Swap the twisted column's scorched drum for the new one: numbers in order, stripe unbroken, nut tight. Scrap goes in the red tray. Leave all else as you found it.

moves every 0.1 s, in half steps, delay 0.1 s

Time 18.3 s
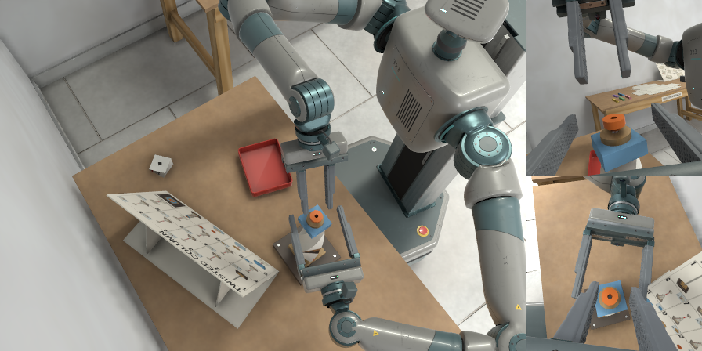C565 R532753349511588453402500478044e492705458 L532767352480500598598500520105e630759276

R501524504 L498558510498494500500
R503546505 L498580512500492500500
R505562507 L498600516500490500500e502528502
R505566507 L495614517500488500500
R505560507502500500500 L493620517498486500500
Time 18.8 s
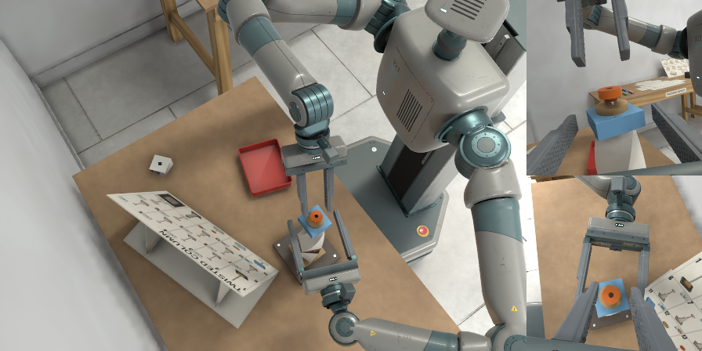C565 R532759349511588453402500478044e491708458 L532780354477500597597500523105e630763277

R503544505 L493622517498486500500
R503526505 L496616516498488500500
L498600514498490500500
L498580512500492500500
L498554510500494500500e489522504
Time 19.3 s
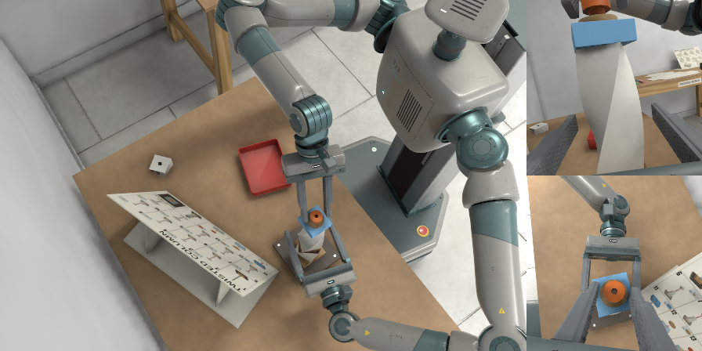C565 R533768350511588454402500478044e489712458 L530805357468500595595500532105e629773278

L499530506
L499510504498498500500
hold
hold
L502498502
